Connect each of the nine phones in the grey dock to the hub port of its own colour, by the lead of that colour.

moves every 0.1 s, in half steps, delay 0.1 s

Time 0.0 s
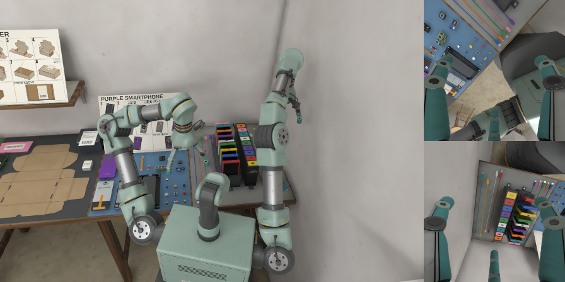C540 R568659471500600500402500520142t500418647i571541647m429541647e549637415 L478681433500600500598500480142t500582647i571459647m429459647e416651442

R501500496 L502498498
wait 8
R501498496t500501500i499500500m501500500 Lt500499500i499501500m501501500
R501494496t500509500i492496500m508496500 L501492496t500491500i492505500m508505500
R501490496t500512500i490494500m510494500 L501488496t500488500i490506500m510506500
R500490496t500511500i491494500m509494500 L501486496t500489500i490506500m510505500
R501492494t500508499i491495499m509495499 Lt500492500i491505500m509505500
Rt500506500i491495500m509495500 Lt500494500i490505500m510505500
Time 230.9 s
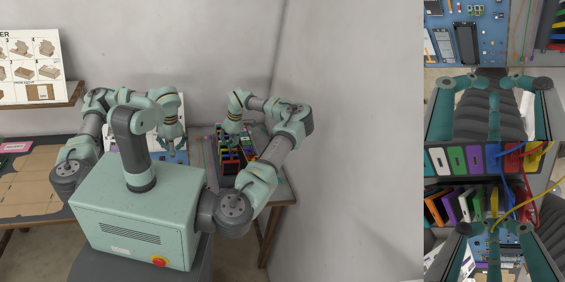C540 R522700479492600504457500410000t500493645i506504646m495503646e568625421 L465682446500600500580500560021t500519632i516491633m484491632e400639463

hold
R503512496 L512510499498496498500t500498499i498501499m501501499
R502508498 L528526498494492497500t500496498i495503497m504503497
R502502498t500503498i495496496m505497496 L556558497487486496500t500499499i498501499m501501499
R500500498t500495500i503501499m497502499 L580584496483480492500t500497499i496502498m504502498
R500498498t500490501i508504501m491505501 L600606495479474491500t500501501i502499502m499499502
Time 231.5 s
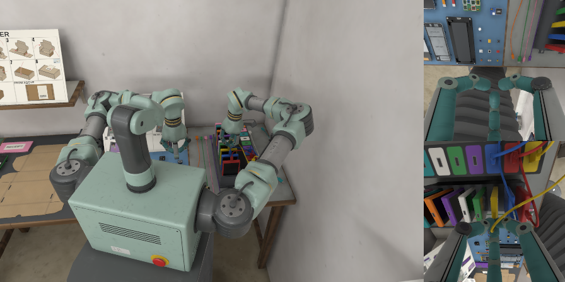C540 R522700479492600504457500410000t500493645i506504645m495503646e568625421 L470687446501600496577501563016t500516631i513492631m486492630e402643463

Rt500489502i509505502m490506502 L608616496478472489500e571626485
R500494496t500492501i509504502m492505501 L600608493479474491500
R498490496i508504501 L582590494483478492500t500501501
R498478496t500490500i514508500m490506500 L554560495489484493500
R498464496t500483500i522512499m484509500 L530534496
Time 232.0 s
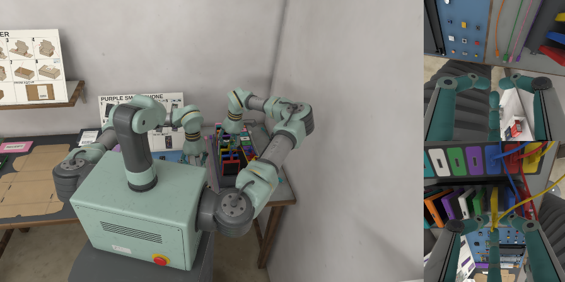C540 R522700479492600504457500410022t500481647i517510647m485509646e568625421 L489707445509598483566507575018t500517632i515491633m485492632e415663461

R498444496t500477500i530517497m479512500
R498428496t500481500i529516496m482511500e489456493
R500416496m488507500
R501410496i511507498 L500498498500500500500
R507408493i495497502
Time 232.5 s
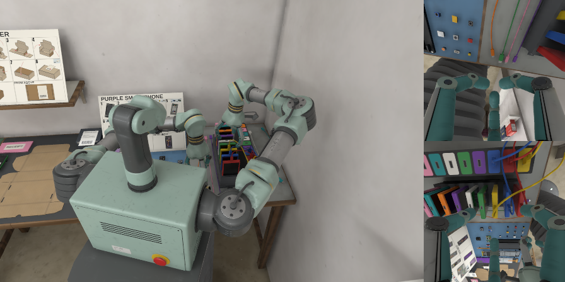C540 R522689479492600504457500410083t500455647i551529643m462522647e567618420 L492711445511598482564507576018t500517633i515491633m485492632e417668460

R515408490i489494503
R522408485i488494503 L498498498
R530408482i493496502
R531410478
R531412478498502500500t500504500i497498500m504498500
